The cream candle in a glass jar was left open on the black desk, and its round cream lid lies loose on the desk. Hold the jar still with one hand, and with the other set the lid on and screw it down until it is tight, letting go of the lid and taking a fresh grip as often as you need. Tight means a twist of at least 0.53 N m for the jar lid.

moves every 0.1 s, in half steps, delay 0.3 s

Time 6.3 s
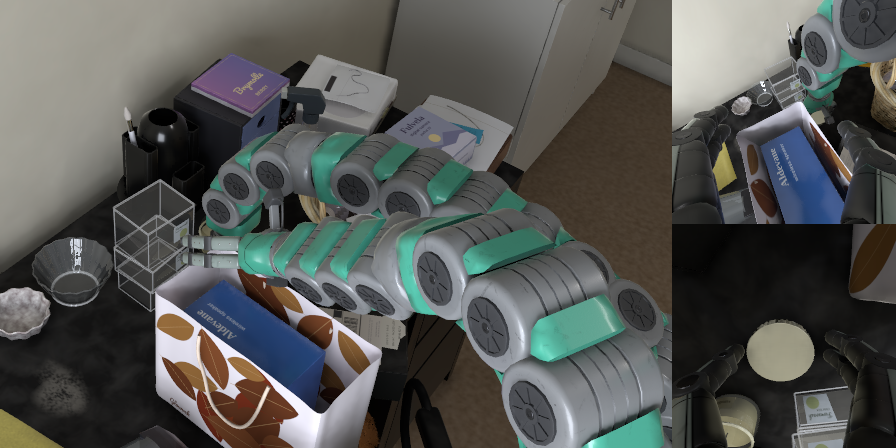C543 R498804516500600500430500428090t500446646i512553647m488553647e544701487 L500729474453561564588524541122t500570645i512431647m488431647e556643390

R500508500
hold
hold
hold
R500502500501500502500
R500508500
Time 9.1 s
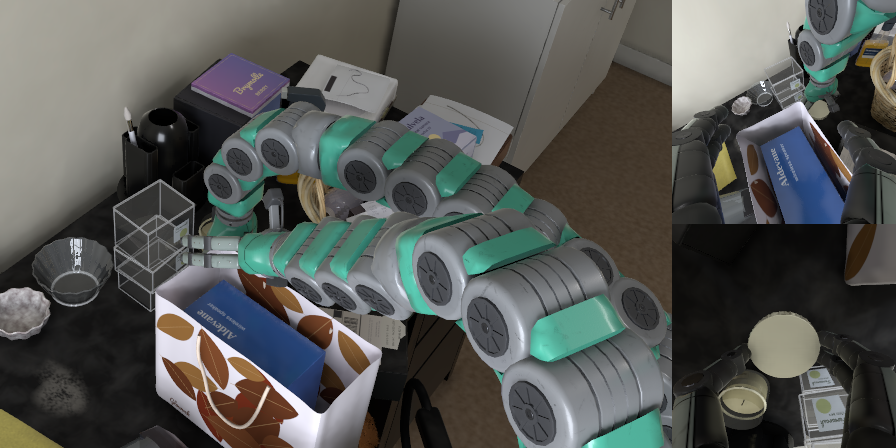C543 R498792520500600501430501428069t500456645i512543647m488542647e546696488 L500729474453561564588524541122t500570645i512431647m488431647e556643390

R527398521499478498500 L556462583506494499500
R528398522499476498500 L553486596508492497500
R531398523499476498500 L545516602511490495500
R531400523499474498500 L524556591513488494500
R537404522499472498500 L505582579514490496500
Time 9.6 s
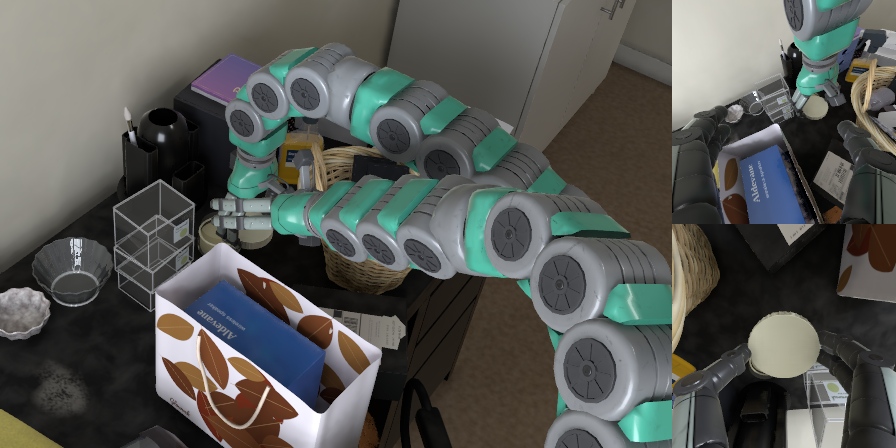C543 R504767525500600501439500421069t500456645i512543647m488542647e554679489 L509722486451560564586522546122t500570645i512431647m488431647e574643401

R545408526499472498500 L486602565514490496500
R550412528499474498500 L478606556514488496500
R557416528498478497500 L475608554514488496500
R559420529499482498500 L471608556514490496500
R550432528499486498500 L468604562512490497500e439584576
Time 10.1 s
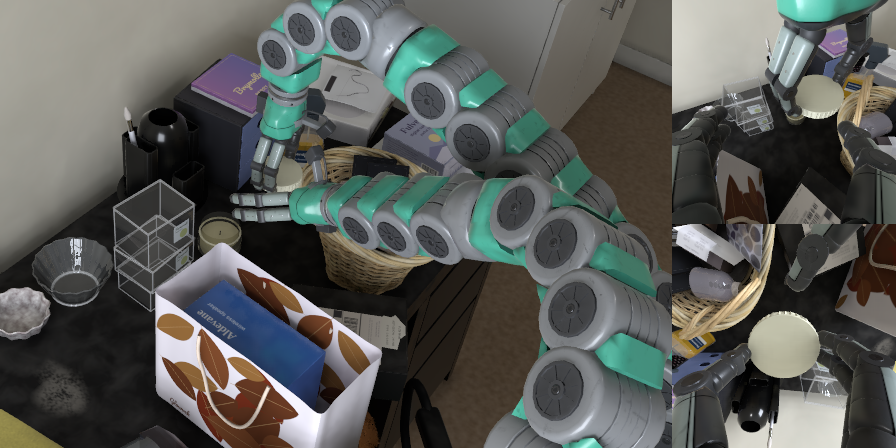C543 R515739532499600501462500408069t500456645i512543647m488542647e563666491 L514739511447555565581512557122t500570645i512431647m488431647e582660425

R537450522499492498500 L466600566512490497500e452594575
R523474514 L464596570511492498500
L460592572509494499500
L457584574
R498500501 L459580570
